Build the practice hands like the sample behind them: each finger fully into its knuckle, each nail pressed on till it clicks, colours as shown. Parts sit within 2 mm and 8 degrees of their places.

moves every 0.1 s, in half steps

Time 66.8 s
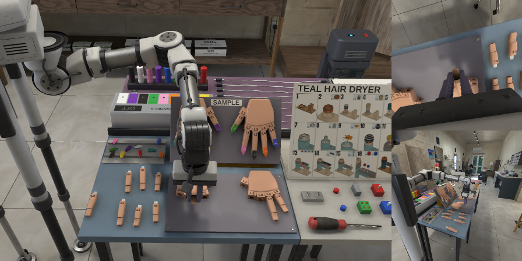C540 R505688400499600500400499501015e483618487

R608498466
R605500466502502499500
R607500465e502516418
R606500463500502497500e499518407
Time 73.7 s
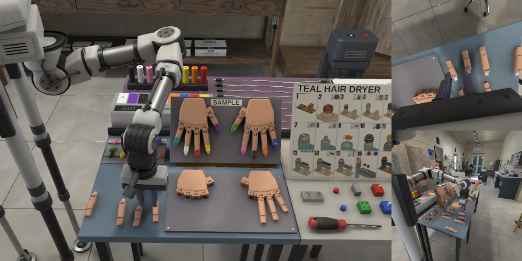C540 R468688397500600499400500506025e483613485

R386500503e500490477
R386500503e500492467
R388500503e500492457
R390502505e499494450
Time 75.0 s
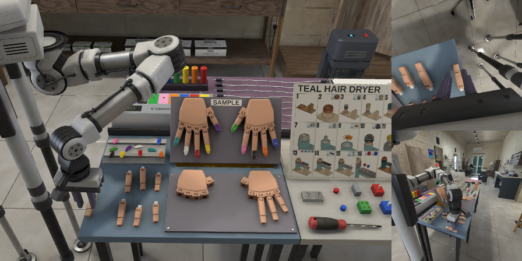C540 R428693399500600500400500505025e483612467

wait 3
R500508500
R500516497
R500524497
R500528500
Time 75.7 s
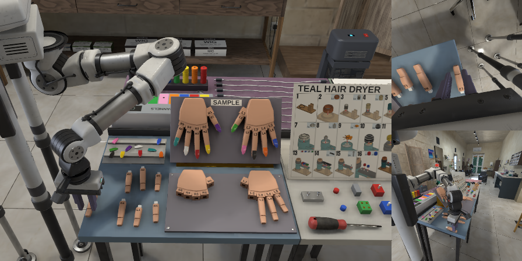C540 R428696398500600500400500505025e483614466

R500526500
R500518500
R500512500
R500508500
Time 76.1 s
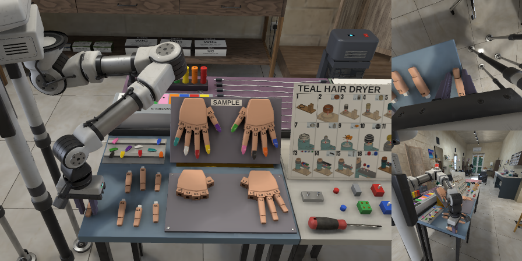C540 R428700398500600500400500505025e483616465

hold
hold
R500500500500502500475
hold
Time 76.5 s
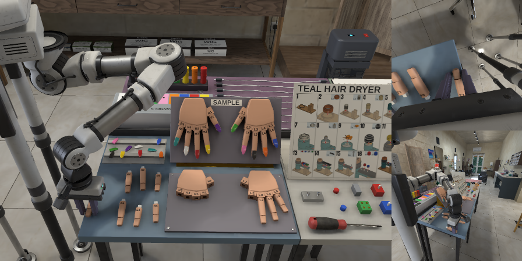C540 R428700398500600500400500506025e484617465

R500500500500500500500
hold
hold
hold
R500488500
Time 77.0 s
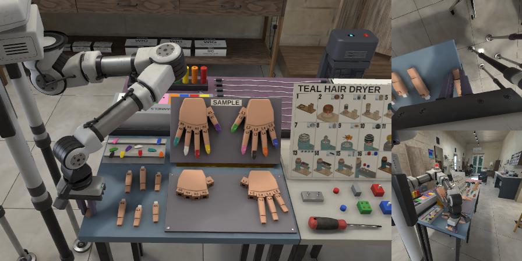C540 R428700398500600500400500505015e484617465

R501472502
R510454500e495470516
R524444499e494464528
R555450495e496474544
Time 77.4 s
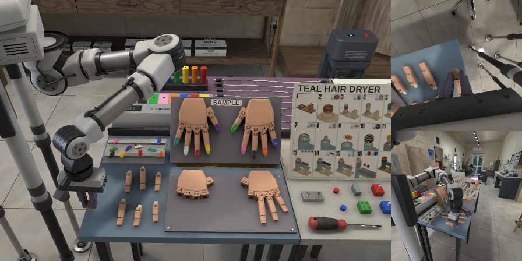C540 R432691398500600499400500505015e483612468

R585466495501502502500e499490554
R605484494501504502500e501502557
R612496494500504500500e500508546
R613500493499504498500e500512536
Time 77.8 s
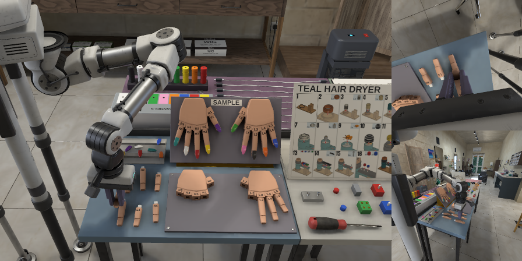C540 R453688397499600500400499508015e483611479

R613500493499504498500e499510528
R615500494502504499500e500510520
R613500493502504499500e501512512
R613500493499504498500e502514506
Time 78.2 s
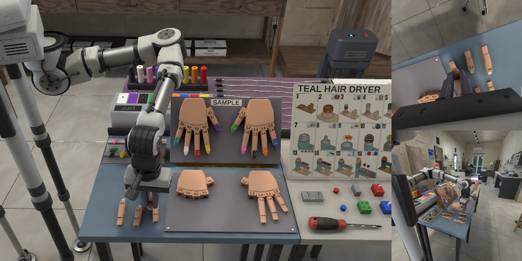C540 R476687395499600500401499511015e483614484

R613500493499504498500e503514500
R613500493500504500500e504514492
R613500493500504500500e505516484
R613500493499504498500e504512479
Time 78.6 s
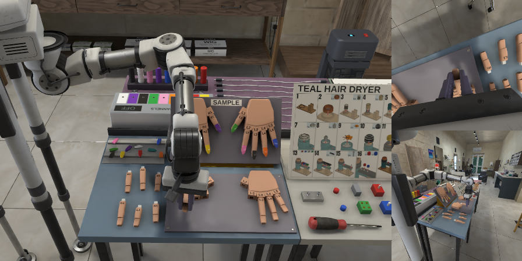C540 R500688394499600500401499514015e484617482

R612500491500504497500
R612498491500504497500
R612500491499504498500
R612502491499504498500e502518448
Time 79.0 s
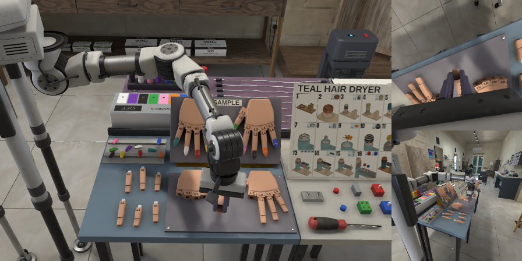C540 R523688393499600500401499517015e485621475

R609504491e501516433
R595514492e500522432
R573528493e497526441
R543540494499502498500
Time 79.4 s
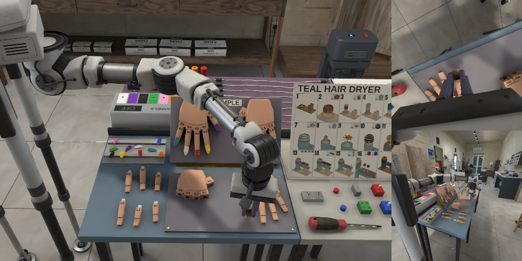C540 R541692392500600500401500517015e484626463

R518544496
R503534500
R501520504
R501508504
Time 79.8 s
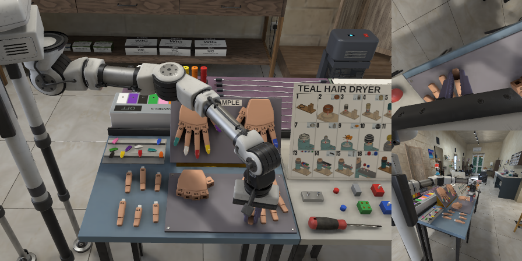C540 R542698392500600499402500518015e484630461

hold
hold
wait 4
R498502501502500499500
R498506504503502498500
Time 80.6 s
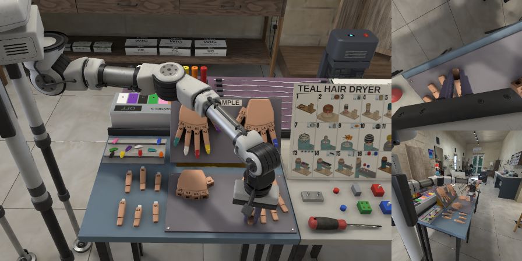C540 R542698392500600500402500518015e484630461

R499506508502502496500
R500502510
R501502512
R503502510
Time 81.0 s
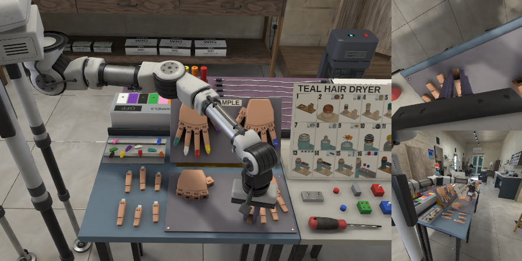C540 R542699394502600500402502519015e485630464

R503502510
R503502513
R501502512
R503502510
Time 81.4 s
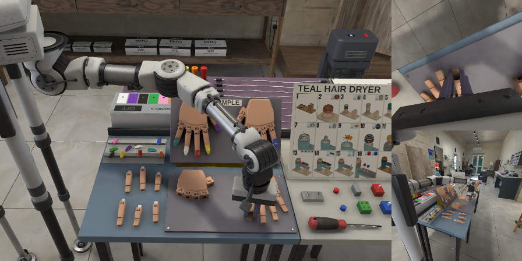C540 R542699396502600500402502519015e485630466

R501502507
R501502507
hold
hold
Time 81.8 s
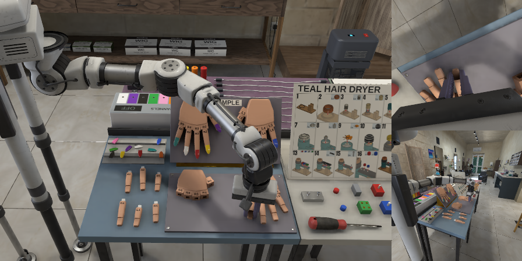C540 R542699397502600500402502519015e485630467

R501502502501500502510
R501502502501500502505
hold
hold
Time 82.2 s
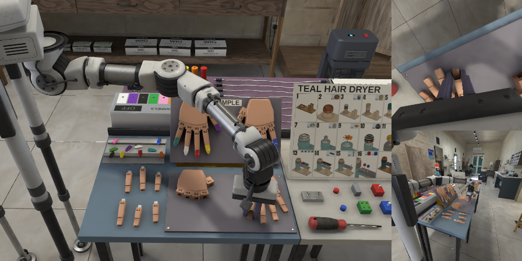C540 R543699397501600501402501519025e485630466

hold
hold
hold
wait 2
R499486498
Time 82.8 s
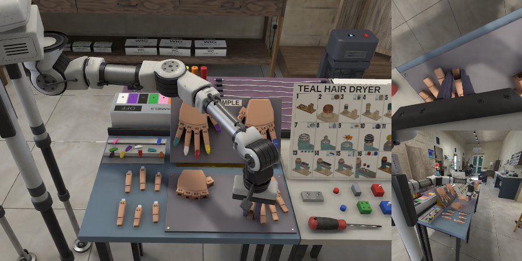C540 R543699397501600501402501519020e485630466

R497472500500500500505
R489456499e497468512
R473450498
R442458494500498500500
